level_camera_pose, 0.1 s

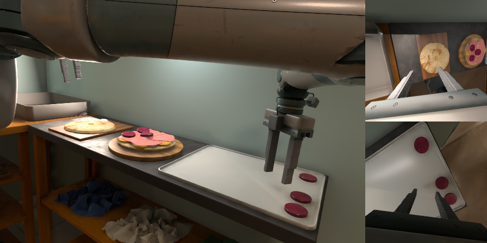R 275 254 594, -1 100 0, 30 1 -95, 62. L -505 82 1120, 23 96 -14, 81 -27 -52, 80. Base. Camera 307, 2 22 98, 100 -8 0
R569563399499600500530501405062 L374520530523596486581473448080 B500500500

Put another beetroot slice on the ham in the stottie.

R580565390500600500524500403062
